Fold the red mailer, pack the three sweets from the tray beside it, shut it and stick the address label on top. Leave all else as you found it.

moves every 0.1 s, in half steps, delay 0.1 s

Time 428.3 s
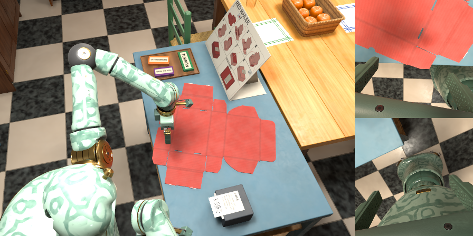C555 R483739309500600501505501400110e516698247 L490764423501600500505500400110e425678434

hold
B500501500
B499503500
B498507499
L498500500 B497511498
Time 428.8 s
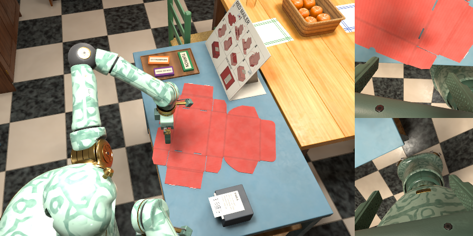C555 R482739311500600501505501400110e515698248 L490764424501600500505500400110e424678436

B497514498
B496517498
B495521497
B494524497
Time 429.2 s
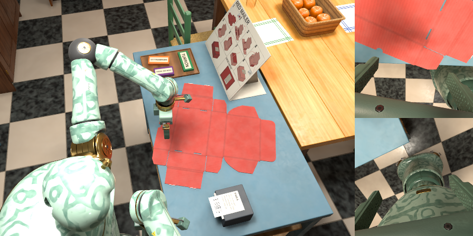C555 R480739317500600501504501400110e513698255 L488764431500600500504500400110e423678443

B493527497
R498498500 B492530496
B492533496
B491536496
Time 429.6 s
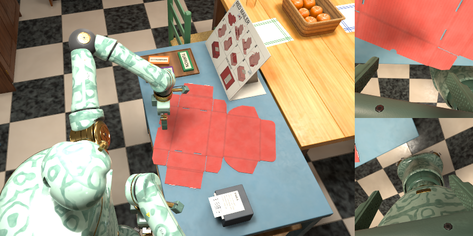C555 R477739330500600501503501400110e508698266 L486764443501600500503500400110e421678456

B490538495
B490540495
B490542495
B489544494
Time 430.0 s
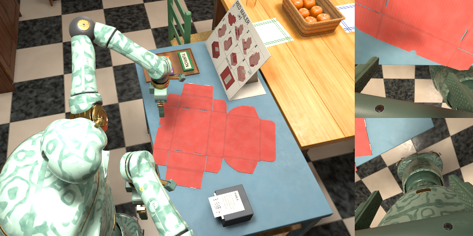C555 R472739346500600501502501400110e503698282 L483764459501600500501500400110e418678473

B489545494
B489547494
L500498500 B488548494
B488549494
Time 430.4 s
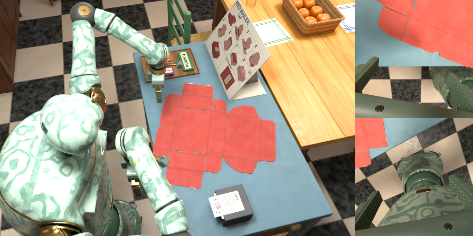C555 R467739365500600501500501400110e496698300 L480764478500600500499500400110e416678493

B488549494
B488549494
B488550494
B488550494
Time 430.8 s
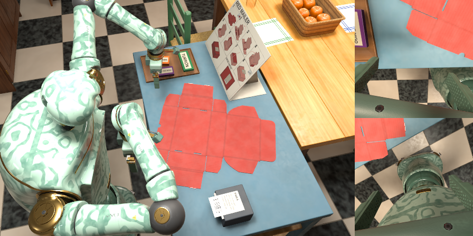C555 R462739385500600501498501400110e490698320 L477764498500600500498500400110e413678514

B488549494
B488548494
B488547494
B488546494
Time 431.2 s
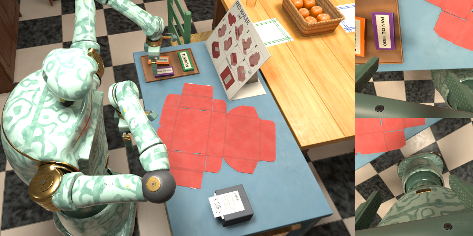C555 R458739405500600500496500400110e485698340 L475764518500600500496500400110e411678535

B489544494
B490542494
B490541495
B490539495
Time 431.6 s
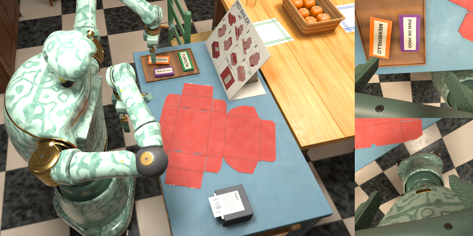C555 R454739423500600501494501400110e480698357 L473764535500600500494500400110e410678553

B491536495
B492534496
B492531496
B493528497
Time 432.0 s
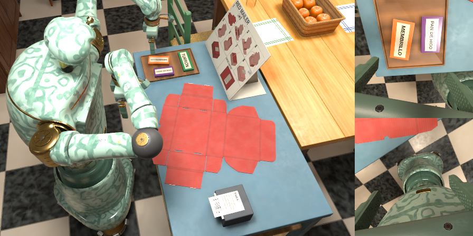C555 R451739437500600500493500400110e476698371 L472764549500600500493500400110e409678568

B494525497
B494522497
R500500498 B495519498
B496515498
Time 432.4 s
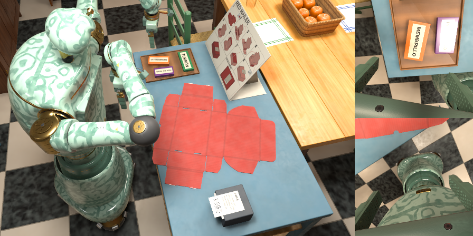C555 R449739447500600500492500400110e474698380 L471764558500600500492500400110e408678578

B497512498
B498508499
B499505500
hold
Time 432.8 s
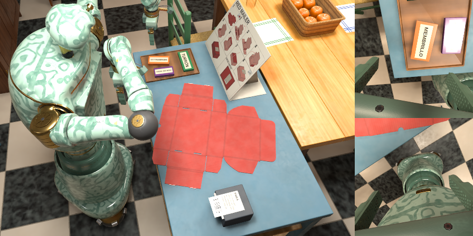C555 R449739451500600500492500400110e473698384 L471764562500600500492500400110e408678582

hold
hold
R513494463510520521460 L523490488487492485460
R527490426519540543460 L546482477472486470460
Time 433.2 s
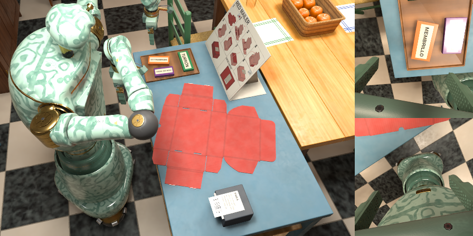C555 R450738448494600503486502401102e473701379 L472764562505600496494496400102e406679582

R533492399524550552460 L556476470463482463460
R530494393522554553478 L554478472461482461478
R522498392520554553500e422586361 L546486473457482463500
R514500395520554555500 L542496469455484465500
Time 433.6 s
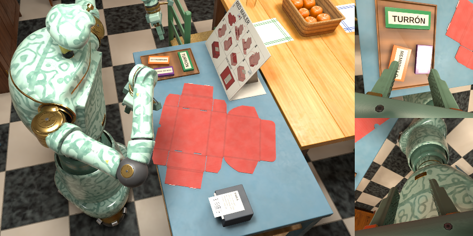C555 R456737426463588529447506415049e461720347 L484759555533589469502467406050e398686585

R504496423521552565500 L547508458456488469500
R497490458524548574500 L555516452458494473500
R503486480524544582500 L559522452464500481500
R509480487524542584500 L557524454471504486500
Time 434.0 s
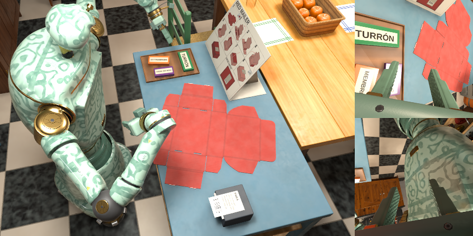C555 R456735414441554560422482439049e444735333 L495762545550568447497439420050e401700589

R522478496524544584500 L554524450477508490500
R534478503524544584500 L552522448481508491500
R548482504524544584500 L552522448486510495500
R560484504522542587500 L552520450488510497500
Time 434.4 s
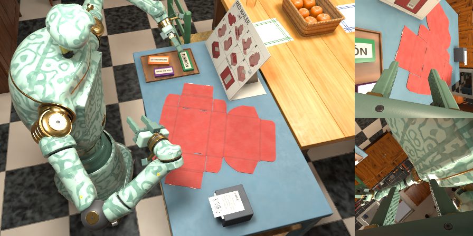C555 R463730414447503585429444458049e433748331 L507768534550556434489429431050e414712591

R575490507520542587500 L550518448490510499500
R589494509518544587500 L550518446490510501500
R597504505519544589500e464526501 L548516444492510503500
R604514500519542589500e468520500 L548514444492508503500
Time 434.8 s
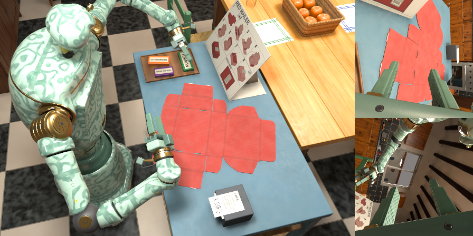C555 R482729415486467594465413465049e425755331 L518772521543551426484423438050e429722588

R610522496517542589500 L546512444494508504500
R616530495517542589500 L546512444497510508500
R616538491517540589500 L548508444501510508500
R611548488519540591500 L546506442503510510500
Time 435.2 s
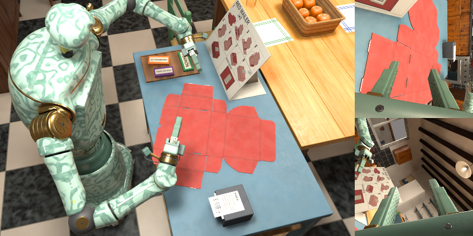C555 R506735414537464585513411456049e423758332 L529774509535551421484421441050e444730581

R605556486519540591500 L544504443507512512500
R597562485517540589500 L542504443515514515500
R589564485517540589500 L542504443525514516500e585480436
R579566486519538591500 L540502445533516518500e589466425
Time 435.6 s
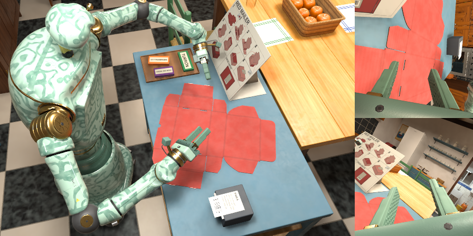C555 R528748411575491566549441436049e428755333 L538775496521562425485426435050e461731568

R563570487517538591500 L533500455544516519500
R545574491513538591500e563456515 L528502466553514518500
R528568494509538592500 L520498478557510516500
R514564495505538592500 L515496491559508512500
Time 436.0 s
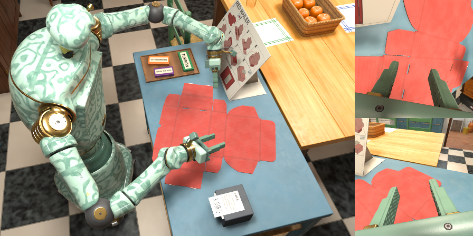C555 R539764408580539545553486416049e441746335 L544776488504587451485452413050e477721548

R503556490503540590500 L512496501561504510500
R497550484499544588500 L510502505559502506500
R486536479494546587500 L510526503542502503500
R474520476492546587500 L510556503524502500500
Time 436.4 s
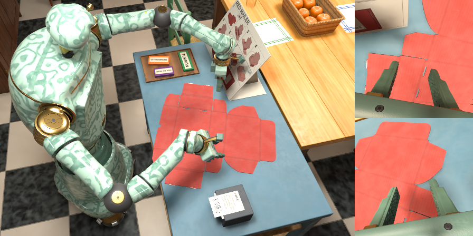C555 R538775405550584523523514404049e456736346 L547777488499599489485489402050e484715530

R464508475488546585500e563430570 L508570503
R460510475486544579500 L506568502
R479546482488530551500 L504560500
R499588490494514523500 L502554498
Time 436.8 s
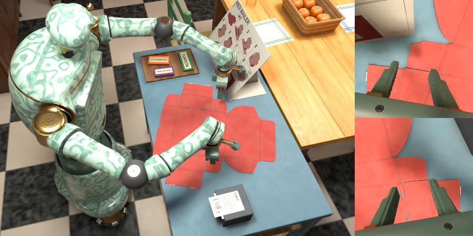C555 R532781400504600508487509401049e467726360 L549792488499600493484493402050e485723524

R506600494 L502546498
R504588498 L500538500
R502568500 L498530500
R500550500 L498522500
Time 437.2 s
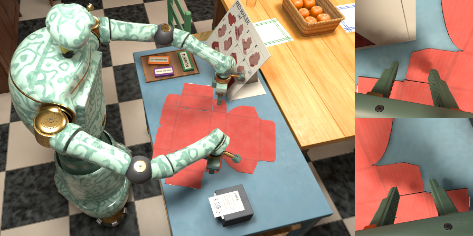C555 R533799400501600507484507402049e468735365 L549801488499600493484493402050e485728520

R500528498 L500512500
hold
hold
hold
R500504500
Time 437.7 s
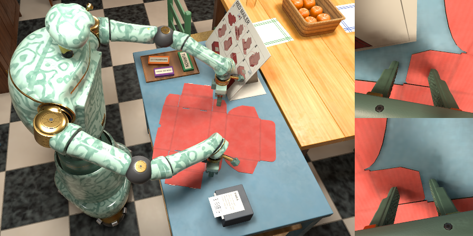C555 R533803399501600507484507401049e467737366 L549802488499600493485493401049e484729520

R500506500 L500504500500500500500
hold
hold
R501502514 L495500480
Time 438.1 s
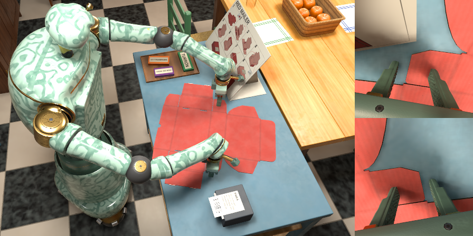C555 R533803399501600507484507401049e467737366 L549802488499600494485493401050e485729519

R500500528 L489498465e503490492
R500500530 L492498467
R501498518 L495496480
R501488516 L495486484
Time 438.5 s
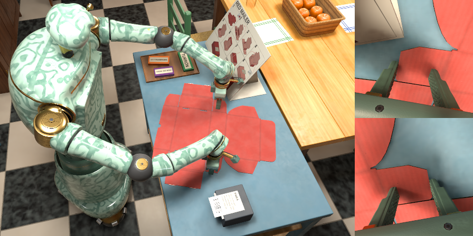C555 R533803402501600506484506401052e468737369 L548802484499600494485494401052e485728518

R501474518 L497474482
R500462522 L496464478
R500458526504500500496 L494458474494502500496
R502460532 L492460469
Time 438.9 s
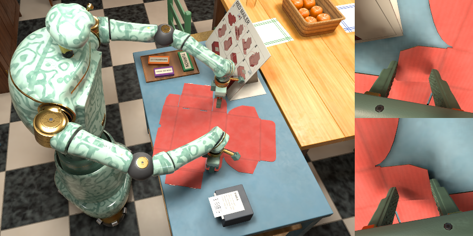C555 R534798403501600505484505401052e469734369 L548796483500600496485495401053e485724519

R502466530 L494466468
R498480502 L498482500
R493500464 L505500536
R490522443 L508520558
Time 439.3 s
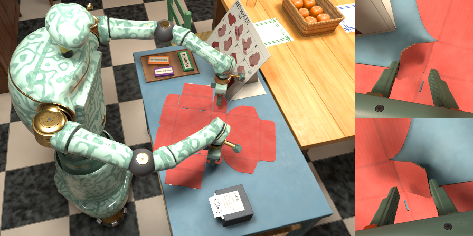C555 R534792404501600506484506401048e469732366 L547790482499600494484494402049e485722522

R490536445 L506536554
R496546468 L502548532500500500500
R500548496 L500546504
R502530530 L496528470
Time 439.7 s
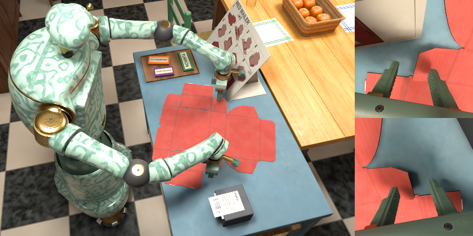C555 R532800396501600507484507402048e466737363 L549799491499600493484493402049e484728523

R506506552 L490506449
R505484544504500498500 L493486456498500500500e503486484
R502470526508500497500 L496470476492500501500
R502458524518500497500e499482482 L494458474482500503500
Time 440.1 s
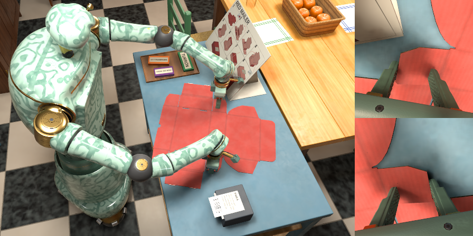C555 R533801403502600508484508402050e468737367 L548799483499600493484493402050e485726520

R502452532528498496500 L494452468472500504500
R505454542534498496500 L493454458466500504500
R505458544534500496500 L493458458466500504500
R505466546526500496500 L493466454474500504500
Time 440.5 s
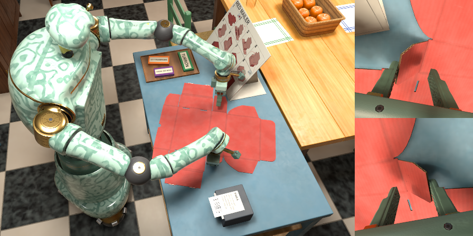C555 R534791410504596527485527405049e467735363 L547789477496596473485473405049e485724525

R506476548518500497500 L492476450480500503500
R506486552516500497500 L492488448484500503500
R506496554516500499500 L492496448484500501500
R508504552516500499500 L490504449484500501500
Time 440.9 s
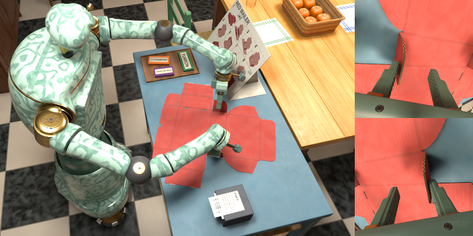C555 R536787420506591540486541410049e468736367 L545785466493591460486459410049e485725522

R506512548516500497500 L492510452484500501500
R505520542516500497500 L493522456486500501500
R505530536514500497500 L493530462486500501500
R504538528508500497500 L496536474
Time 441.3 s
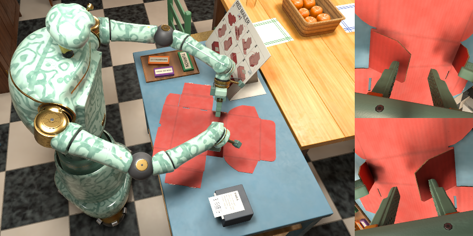C555 R538790430508586550486551415048e468741372 L543789456492586450486450415049e484730518

R501538518 L497536482
R501526510 L497526490
R498512502 L498512496500500500500
R498502500
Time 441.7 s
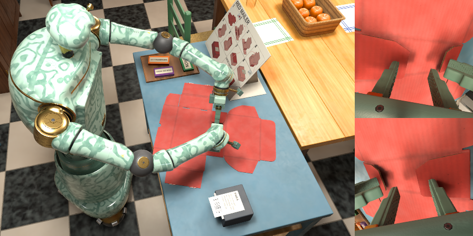C555 R538797434508585552487553416048e468743375 L543795453492585448486447416049e484734514

hold
hold
R493458490488500503500 L499458514510500499500e508462521
R484418477476500504500 L494418533524500498500
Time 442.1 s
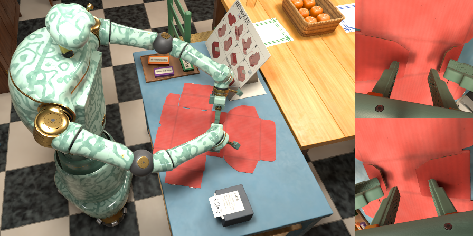C555 R538794433507587549486550414048e469742374 L543793453492586450486450415049e485731516

R453414457466500504500 L468414560536500495500
R419438438458502507500 L440440585540500495500
R408470419460502507500 L432470607538500495500
R409498404466500506500e468466416 L437496619534500497500
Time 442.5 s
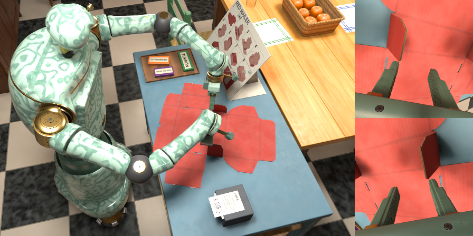C555 R524781420505597524484525404048e466731360 L533779471497597475485475404049e483715535

R424522393477498508500e458484417 L455520622524500500500
R439534386484500505500 L473534622516502499500
R446544388488500505500 L481544622512502499500
R450546393490500505500 L482546616510500501500
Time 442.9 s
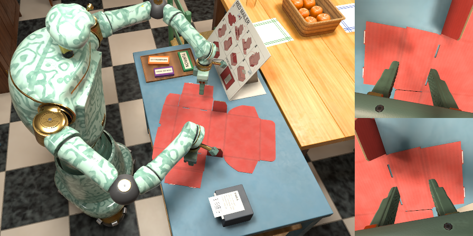C555 R509788397503599511484512402048e455730342 L527786497499599489484489402049e476715552

R462558419492500503500 L484554587508500501500
R476566446494500502500 L490564557e485524519
R488562473 L496562528
R495548490498500500500 L499548510502500500500
